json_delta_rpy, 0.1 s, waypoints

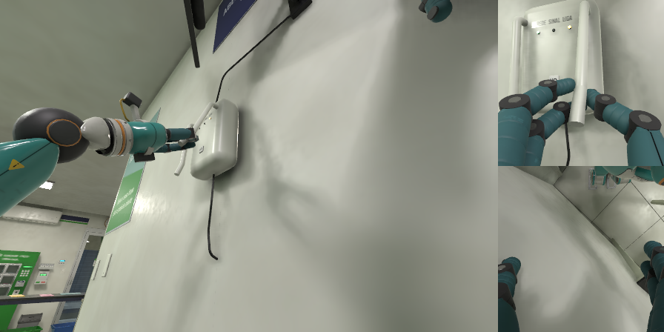R 261 -242 1370, 0 0 -100, 0 100 0, 126, tips 0 -75 146, 12 74 147, -12 74 147. L 560 138 1430, 72 -50 49, -53 -84 -8, 0, tips 0 10 144, 12 -14 146, -12 0 143. Camera 176 0 1156, 88 0 47, 1 -100 0

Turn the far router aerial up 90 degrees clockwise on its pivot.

{"right": {"position": {"x": 0.2, "y": 0.3, "z": 0.0}}, "left": {"position": {"x": -53.3, "y": 59.9, "z": 74.7}, "rotation": {"roll": 18.6, "pitch": 12.3, "yaw": -1.2}, "thumb": {"thumb_x": 0.0, "thumb_y": -9.2, "thumb_z": -3.8}, "index": {"index_x": 0.0, "index_y": 10.9, "index_z": -4.0}, "middle": {"middle_x": 0.0, "middle_y": 1.9, "middle_z": -1.0}}}
